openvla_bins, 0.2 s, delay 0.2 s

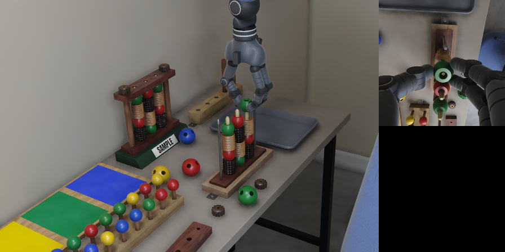R 152 -68 1501, 6 89 46, 81 22 -54, 23, tips 0 -24 176, 15 22 178, -15 22 178. Base. Camera 840, -7 -89 -46

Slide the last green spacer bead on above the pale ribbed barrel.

128 132 130 128 128 128 13 128 128 128 128 128 128 128 128 128 128 128 128
